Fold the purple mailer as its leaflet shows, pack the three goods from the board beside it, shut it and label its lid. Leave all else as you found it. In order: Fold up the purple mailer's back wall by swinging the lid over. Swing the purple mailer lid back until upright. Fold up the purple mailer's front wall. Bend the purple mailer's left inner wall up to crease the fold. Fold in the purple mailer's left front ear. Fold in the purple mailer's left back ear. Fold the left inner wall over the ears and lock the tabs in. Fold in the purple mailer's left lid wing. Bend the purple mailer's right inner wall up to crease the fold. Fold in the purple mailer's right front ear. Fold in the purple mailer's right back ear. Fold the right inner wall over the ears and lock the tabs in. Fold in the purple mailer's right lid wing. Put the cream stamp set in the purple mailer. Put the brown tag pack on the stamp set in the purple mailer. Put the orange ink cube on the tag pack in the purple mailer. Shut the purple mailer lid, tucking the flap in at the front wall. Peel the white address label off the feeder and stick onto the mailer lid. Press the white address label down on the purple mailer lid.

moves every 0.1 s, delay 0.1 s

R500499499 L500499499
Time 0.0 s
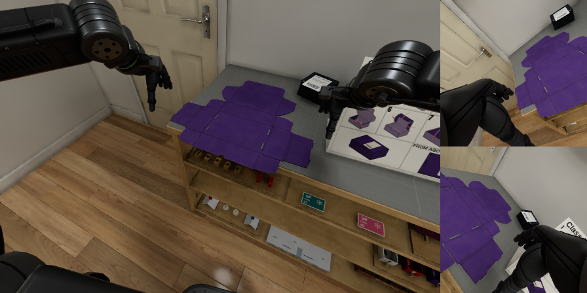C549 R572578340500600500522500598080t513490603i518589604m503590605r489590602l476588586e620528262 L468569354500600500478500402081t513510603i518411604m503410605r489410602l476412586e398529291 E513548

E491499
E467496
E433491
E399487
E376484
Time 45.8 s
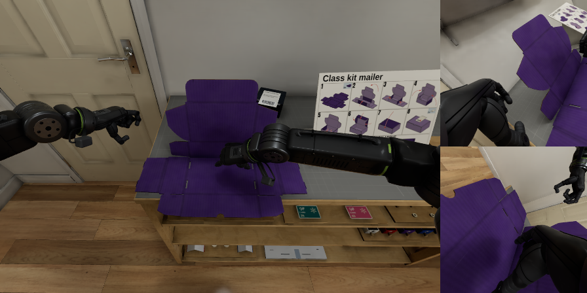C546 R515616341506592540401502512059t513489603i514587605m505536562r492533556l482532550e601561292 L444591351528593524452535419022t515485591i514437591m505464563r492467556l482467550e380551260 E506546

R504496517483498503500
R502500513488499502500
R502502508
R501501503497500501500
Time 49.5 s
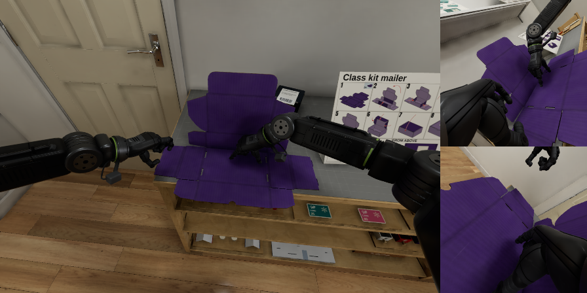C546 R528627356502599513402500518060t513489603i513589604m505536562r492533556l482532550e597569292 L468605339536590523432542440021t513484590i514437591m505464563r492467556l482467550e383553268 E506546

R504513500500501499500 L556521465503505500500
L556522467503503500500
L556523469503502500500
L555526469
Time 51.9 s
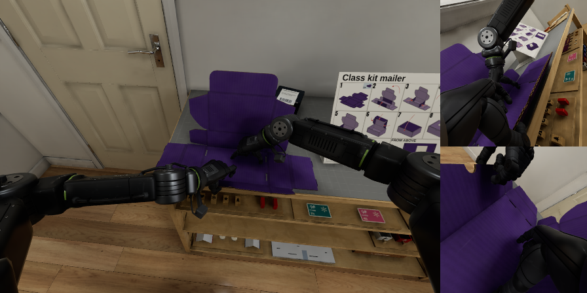C546 R529629358504599514402502520061t513489602i511591603m505536562r492533556l482532550e596570294 L510619330527593523431536437023t516486591i514437591m505464563r492467556l482467550e408581293 E506546

Ri503492503 L488493537494493505500
L488499537497495503500t496497498
L488505537501498501500
Ri504492503 L489511533504500498500
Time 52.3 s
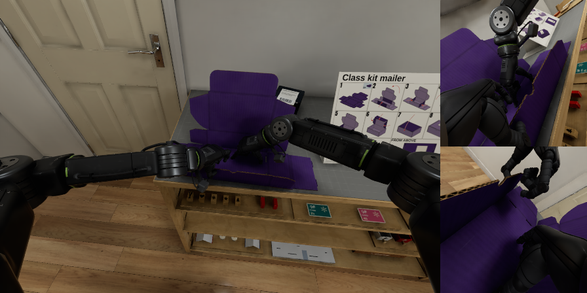C546 R529629358504599514402501520061t513489602i511589603m505536562r492533556l482532550e596570294 L505616342520596519435528429023t516485590i514437591m505464563r492467556l482467550e409575297 E506546

L490515529505501497500t496498499
L494513520504501497500t496499500
Ri504492503 L497509511t496499500
Lt496500501
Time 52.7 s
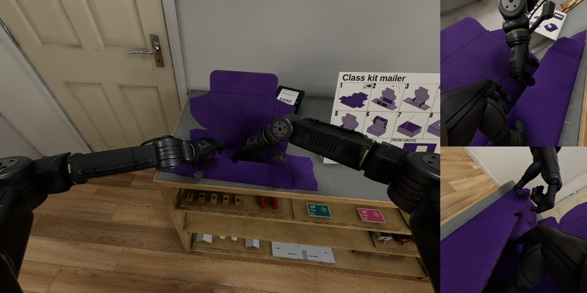C546 R529628358504599514402501520061t513489602i512589604m505536562r492533556l482532550e596570294 L502619351523595523436533431020t514483589i514437591m505464563r492467556l482467550e409576297 E506546

Ri504492503 L500503502
hold
Rt502504500 Lt497501501
hold
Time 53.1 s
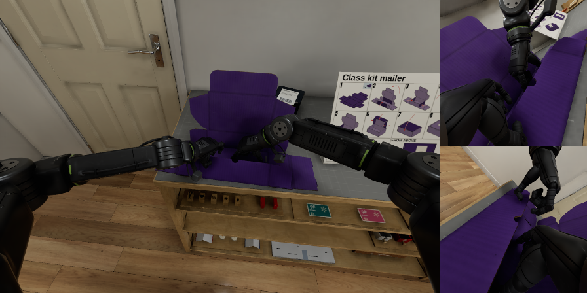C546 R529628358504599514402501520061t513489602i512589604m505536562r492533556l482532550e596570294 L502620352523594524436534431020t513483589i514437591m505464563r492467556l482467550e409576297 E506546

Ri504491503 Lt498502502
hold
hold
Ri504491503 L500505502
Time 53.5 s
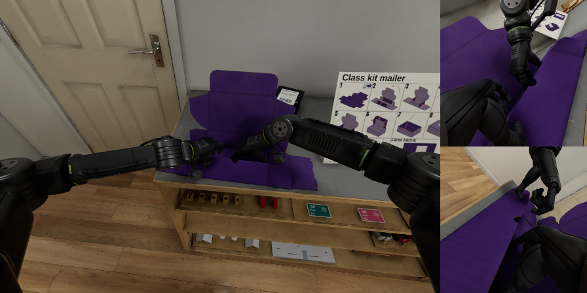C546 R529628358504599514402501520061t513489602i512589604m505536562r492533556l482532550e596570294 L502620352523594524436534431021t512483590i514437591m505464563r492467556l482467550e409576297 E506546

L501506504t499502501
Rt501505501 L501507504
Lt499503502
Ri505491503
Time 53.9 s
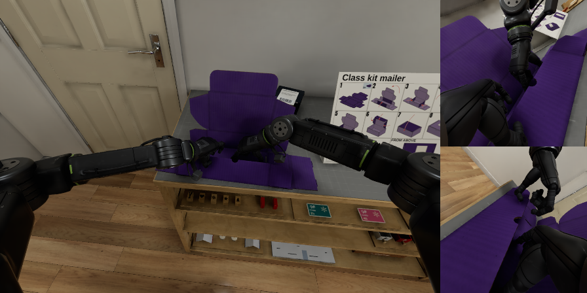C546 R529628358504599514402501520061t513489602i512589604m505536562r492533556l482532550e596570294 L502620353523594524436534431021t513484590i514437591m505464563r492467556l482467550e409576297 E506546

Rt502506502
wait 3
Ri505493502 Lt498503503
Ri504493502
Ri504493502 Lt498504503
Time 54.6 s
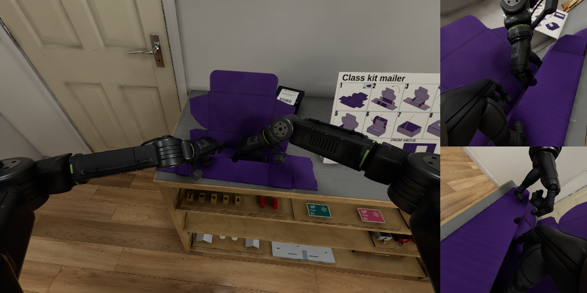C546 R529628358504599514402501521060t513489602i513588604m505536562r492533556l482532550e596570294 L502620353523594524436533431021t513484590i514437591m505464563r492467556l482467550e409576297 E506546

Rt502505501i504494502 L501506502
hold
Ri504495501 Lt499504502
Rt502504500i504496501
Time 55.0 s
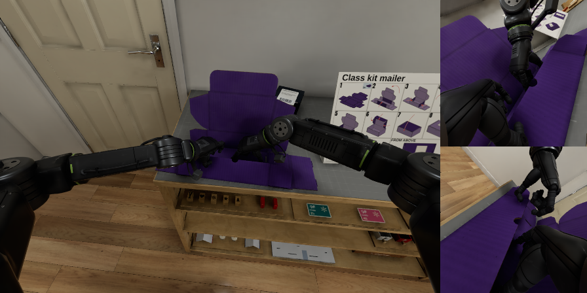C546 R529628358504599514402501520060t513490602i513588604m505536562r492533556l482532550e596570294 L502620353523594524436533431021t513484590i514437591m505464563r492467556l482467550e409576297 E506546

hold
Ri504497501
Ri504497501
Rt503504501i504497501 Lt500504503
Ri504498500
hold
Ri504498500
Ri504499500
Ri504499500
Ri504499500
Ri504499500 Lt499502502
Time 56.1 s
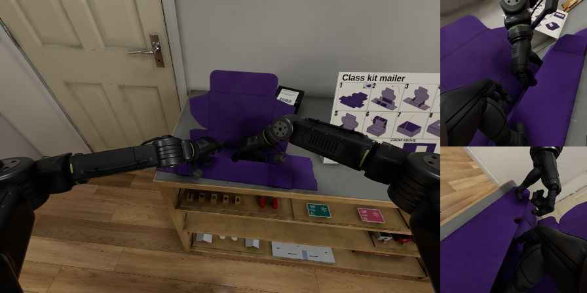C546 R529628358504599514402501520060t513490602i513590603m505536562r492533556l482532550e596570294 L502620353523594524436533431024t514486591i514437591m505464563r492467556l482467550e409576297 E506546

hold
Lt500501501
Ri503500500 Lt500500501
hold
hold
Lt499499501
hold
Ri503501500
hold
hold
Lt500499501
hold
Ri503499500 Lt500498501
hold
Rt503503501i503499500
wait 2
Lt500497501
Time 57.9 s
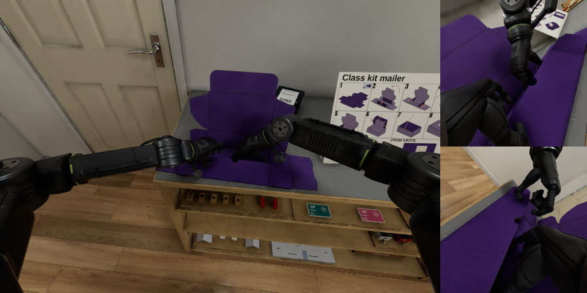C546 R529628358504599514402502520060t513490602i513590603m505536562r492533556l482532550e596570294 L502620353523594524436533431023t515485590i514437591m505464563r492467556l482467550e409576297 E506546

hold
hold
hold
Ri503501499
hold
hold
Lt500497501
hold
Lt500496501
hold
hold
Ri503501499
hold
hold
hold
Ri503502499
hold
Lt499496500
hold
hold
Ri504502499 Lt499496501
hold
hold
hold
hold
hold
hold
Ri503502499
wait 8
L501488499
L501471496
L501455493e492476502
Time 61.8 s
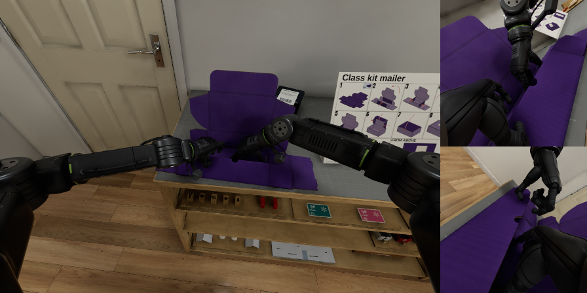C546 R529628358505599514402502520060t513490602i513591603m505536562r492533556l482532550e596570294 L502618353523594524436533431020t514483591i514437591m505464563r492467556l482467550e409576297 E506546

Rt503503500 L500449490e492472502
Ri503502499 L498456491500501500500t500501500e491474500
Ri503502499 L493468494500502500500t500503499
Ri503502499 L480482500499507502500
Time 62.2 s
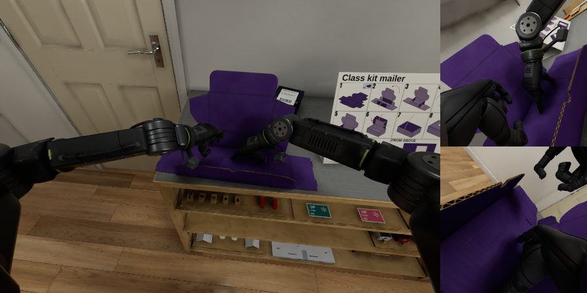C546 R529629358505599514402502520060t514491602i513591603m505536562r492533556l482532550e596570294 L501603350523594524436534431019t514482591i514437591m505464563r492467556l482467550e406568297 E506546

L465491504498512503500
L449498509497517504500t500501500
L439503512497520504500
Ri503501499 L434508515497521504500
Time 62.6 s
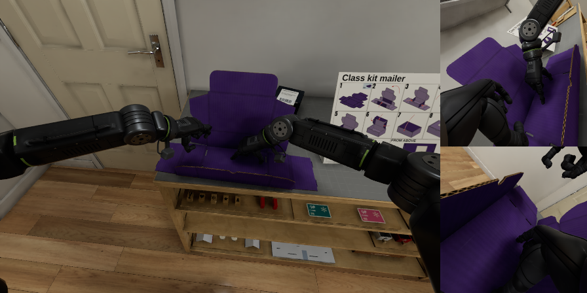C546 R529629358505599514402502520061t514490602i513591603m505536562r492533556l482532550e596570294 L488600350523596519425529441021t514484590i514437591m505464563r492467556l482467550e399560292 E506546

Rt503503501 L434514516498522504500
L437523516498522504500
L443533516498521504500
Ri502501499 L455545517498517503500
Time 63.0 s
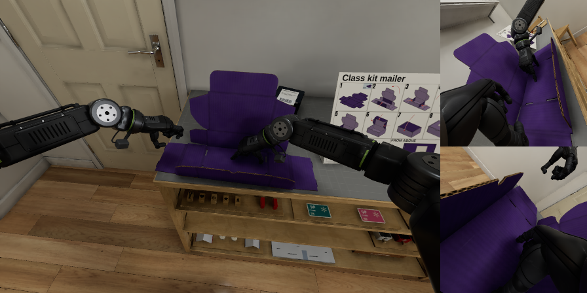C546 R529629358505599514402502520061t514490602i513591603m505536562r492533556l482532550e596570294 L466606356521597511411524460021t514484590i514437591m505464563r492467556l482467550e393559285 E506546

L467553517499513503500
Ri502502499 L480552515499508502500e516521514
L490544512
L497528507
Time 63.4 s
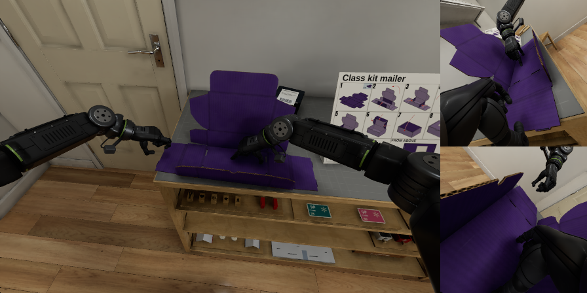C546 R529629358505599514402502520061t514490602i513591603m505536562r492533556l482532550e596569294 L454622361521598505406521473021t514484590i514437591m505464563r492467556l482467550e397567288 E506546

hold
L502504501
hold
hold
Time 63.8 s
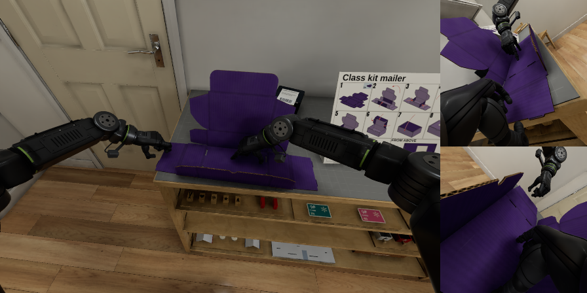C546 R529628358505599514402502520061t513490602i513591603m505536562r492533556l482532550e596569294 L454627362520598505406521474021t514484590i514437591m505464563r492467556l482467550e399570289 E506546

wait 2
L501500501
L501500502
Ri502501499
Ri502501499
hold
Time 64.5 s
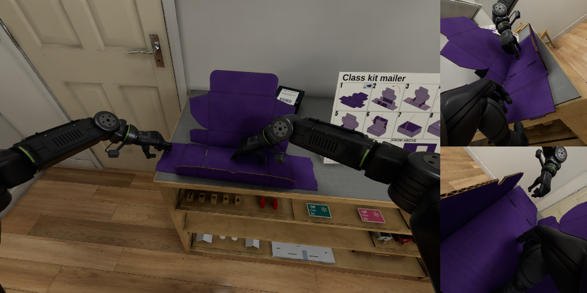C546 R529628358505599514402502520061t514490602i513591603m505536562r492533556l482532550e596569294 L454627362520598506406521474021t514484590i514437591m505464563r492467556l482467550e399570290 E506546

hold
hold
hold
hold
hold
hold
hold
hold
hold
hold
hold
hold
hold
hold
hold
hold
hold
hold
hold
hold
hold
Ri503501499
hold
hold
hold
hold
hold
hold
hold
hold
hold
hold
hold
hold
Ri502501499
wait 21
Ri503501499
Ri503501499
Ri503501499 L503503502500501500500
Ri503501499 L505507504500503500500
L507510505500504500500
L509511505
L510508505500502501500
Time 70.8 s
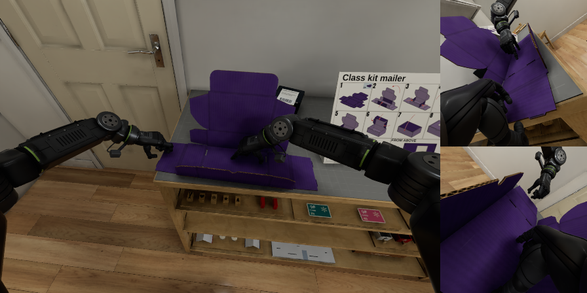C546 R529628358505599514402502520061t514490602i513591603m505536562r492533556l482532550e596569294 L455629363520598505405521476021t514484590i514437591m505464563r492467556l482467550e401571291 E506546

Ri502501499 L510505504
Ri502501499 L510502504
Ri502501499 L509500505
Ri502501499 L508498504500500499500
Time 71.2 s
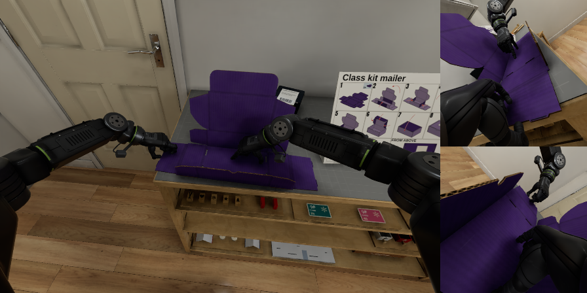C546 R529628358505599514402502520060t513490602i513591603m505536562r492533556l482532550e596569294 L457631365520598505405520478022t514485590i514437591m505464563r492467556l482467550e404573293 E506546

L506495503
Ri503501499 L505492501501500498500
L504490501501501497500
L504490500501501497500t499497499
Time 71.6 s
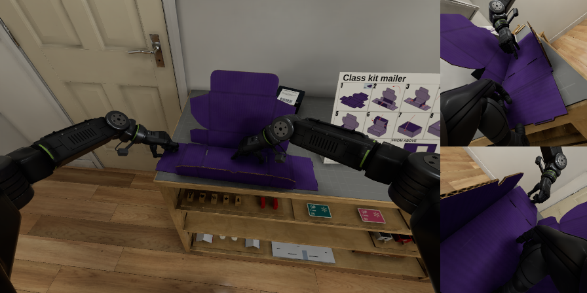C546 R530628358505599514402502520061t513490602i513590603m505536562r492533556l482532550e597570294 L459630366521598505405521478024t514487591i514437591m505464563r492467556l482467550e405573294 E506546

Ri503501499 L505490500501501497500t499496499
Ri503501499 L507486500501500495500
Ri503501499 L510479499502501492500
L515474498502501489500t500495498e496497498
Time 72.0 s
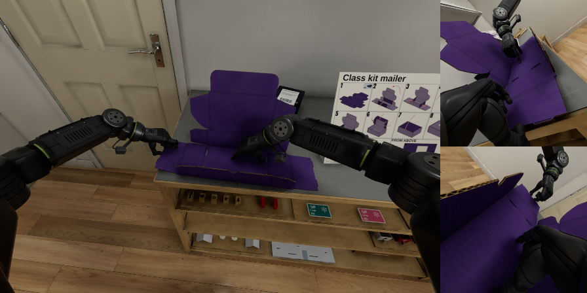C546 R530628358505599514402502520061t513490602i513590603m505536562r492533556l482532550e597570294 L459626366525597506406525479024t513487591i514437591m505464563r492467556l482467550e404572293 E506546

L520472497502502488500t500494498
Ri503502499 L525475496502502488500
L530478495503502488500
L534484495503502488500t501495499
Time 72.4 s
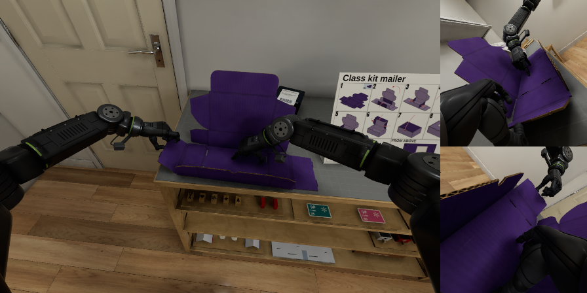C546 R530629358504599514402502520061t513490602i513590603m505536562r492533556l482532550e597570294 L464617365537593508409538481022t513485590i514437591m505464563r492467556l482467550e402571292 E506546

L535489495502501489500t501496500
L521485496501501492500t501497500
L499479499t501498500
L481471501t501499500e489486494
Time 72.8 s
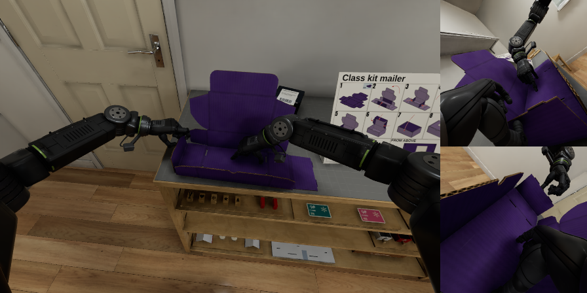C546 R529629358505599514402502520060t514490602i513591603m505536562r492533556l482532550e596569294 L475612363548587510414549484020t513483590i514437591m505464563r492467556l482467550e403574292 E506546

L474468500500500499500e487483493
L478473497499499499500t500502501
L484481494497497499500t500503501
L490489490494493500500
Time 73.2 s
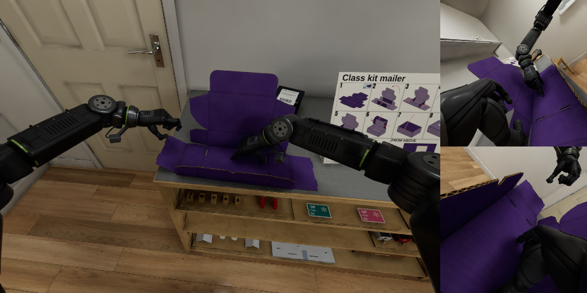C546 R529629358505599514402502520060t514490602i513591603m505536562r492533556l482532550e596569294 L467602363550586510415551484019t514482590i514437591m505464563r492467556l482467550e399569290 E506546

L492494486490489499500
L494497482487486499500
L495499480486485498500
L497501480486484499500
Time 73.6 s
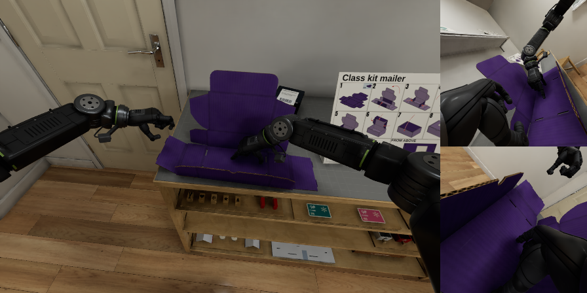C546 R529629358505599514402502520061t514490602i513591603m505536562r492533556l482532550e596570294 L464599358549587508418549470021t514484591i514437591m505464563r492467556l482467550e393566284 E506546

L497502480486484499500
L498503482486485499500
L498503484488487499500
L500502489491491499500
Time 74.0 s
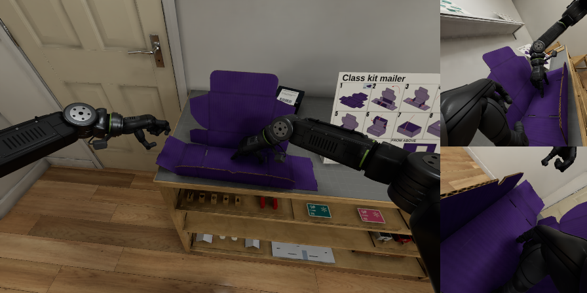C546 R529629358505599514402502520061t514490602i513591603m505536562r492533556l482532550e596570294 L462599351550587503427543448021t514484591i514437591m505464563r492467556l482467550e388563276 E506546

hold
hold
hold
Ri503501499 L501500501500500500500
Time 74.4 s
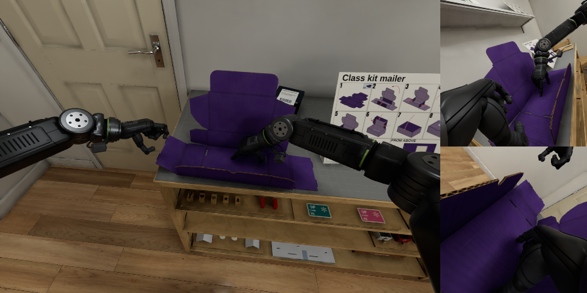C546 R529629358505599514402502520061t514490602i513591603m505536562r492533556l482532550e596570294 L462600348550586500432540439021t514484591i514437591m505464563r492467556l482467550e386561273 E506546

hold
Ri502501499
Ri502501499
Ri502501499
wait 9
Ri503501499
hold
hold
hold
Li500499501
Lt500504506i500494508m499499508
Lt501512512i501485513m499490527
Lt501521512i505479511m499466539
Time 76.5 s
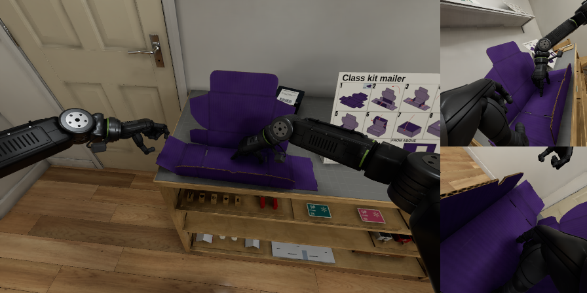C546 R529629358505599514402502520061t514490602i513591603m505536562r492533556l482532550e596570294 L462600348551586500432540439026t514487594i513432597m505464568r492467556l482467550e386561273 E506546

Lt499521506i504484504m501455531
Lt499513501i502492500m501459514
Lt498505499i503497499m501477502
Lt499502499m500490499
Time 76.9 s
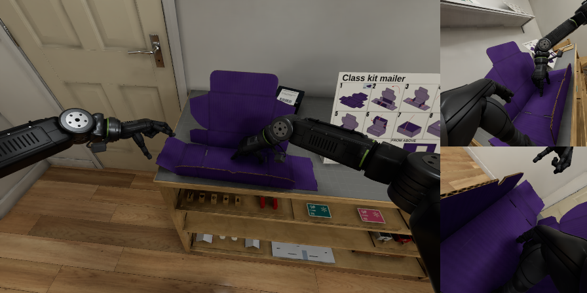C546 R529629358505599514402502520061t514490602i513591603m505536562r492533556l482532550e596570294 L462600348551586500432540439081t514509604i517414605m505416606r492467556l482467550e386561273 E506546

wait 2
Lt500501500
Ri503501499
hold
L501501498499498500500t500490501i500505500m500506500
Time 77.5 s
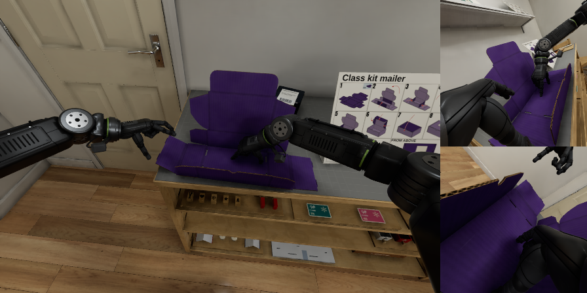C546 R529629358505599514402502520061t514490602i513591603m505536562r492533556l482532550e596570294 L462600348551586500432540439081t513511603i520412605m505411605r492467556l482467550e386561273 E506546

L502503492497494500500t500484501i500510500m500511500
L503505484495489500500t500485501i500510500m500513501
L503507478493485499500t500487500i500507499m500513500
L504508474491483499500t500494500i500508499m500511500
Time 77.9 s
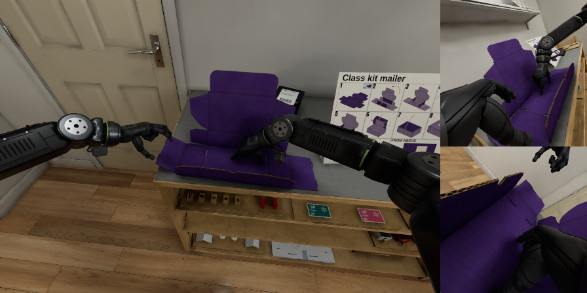C546 R529629358505599514402502520061t514490602i513591603m505536562r492533556l482532550e596570294 L462601345551586501437538432060t513495604i520424606m505423605r492467556l482467550e385560271 E506546

L505509472491482498500t500495500i500504500m500505500
L506511470491482498500t500498500i500505500m500504500
L506512469491482498500t500497500i500501500m500501500
L506514470491482498500t500490499i500505500m500505499r500499498l500500499
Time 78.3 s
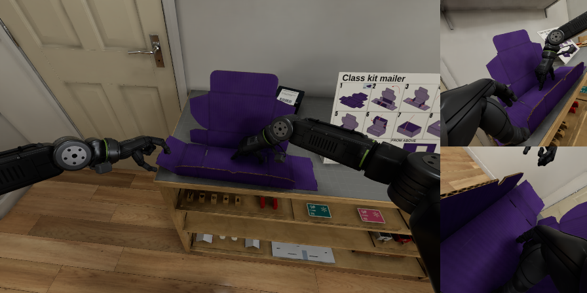C546 R529629358505599514402502520061t513490602i513591603m505536562r492533556l482532550e596570294 L463604335552586503454531417046t513489604i520430605m505431605r492467556l482467550e382557263 E506546

L507516473492484499500t499500500i501500500m501500500r500499500l500501500
L508520476493487499500t500503500i500501500
L509526481496491499500m500499501
L510533486i500501500
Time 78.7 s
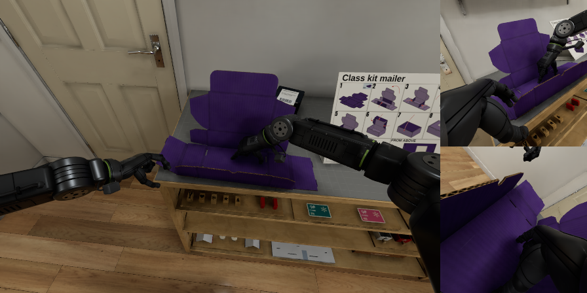C546 R529629358505599514402502520060t513490602i513591603m505536562r492533556l482532550e596570294 L465610326552585505470523407043t512488604i520432605m506432605r492466556l482468550e380557258 E506546

L511539492l500499500
L512538502
L512527518501499499500e510518524
L512515532502499498500e512515528
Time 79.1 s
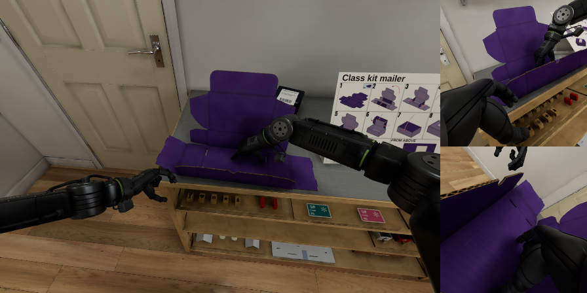C546 R529629358505599514402502520061t513490602i513591603m505536562r492533556l482532550e596570294 L468622324553585505473523406044t513489604i520432605m505433606r492466556l482467550e381561261 E506546

L515505540503499498500e514512531
L518499541502499498500
L522496540500499498500
L528492533498500501500m500499499
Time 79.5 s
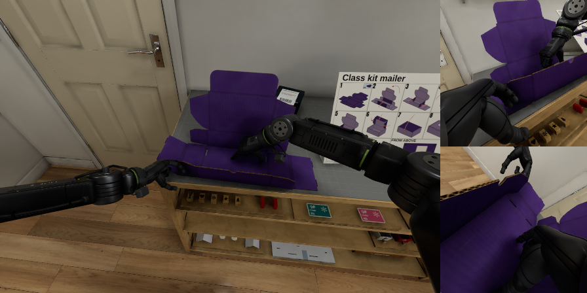C546 R529629358505599514402502520061t513490602i513591603m505536562r492533556l482532550e596570294 L473624337555583508475526407044t513489604i520432605m505433606r492466556l482467550e386566271 E506546

L535488518494501506500
L538485504490502511500m500499500
L535485496486502514500i500498500
L529488495483502515500i501497500e528467538
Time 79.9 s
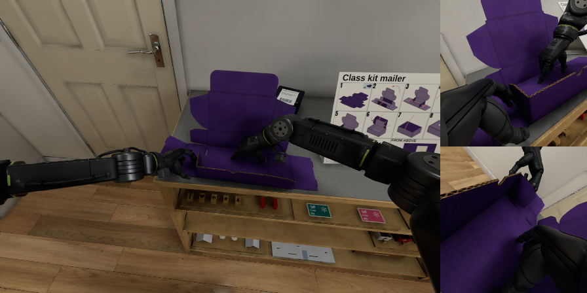C546 R529629358505599514402502520061t514490602i513591603m505536562r492533556l482532550e596570294 L484621342550587501473517405044t513489604i519434605m505432605r492466556l482467550e393564284 E506546

L524490497482503514500e529465535
Re500507498 L522493499482503513500e533467533
Ri502501499 L521496502482503514500e536474531
Ri502501499 L522499503483503515500e540478530
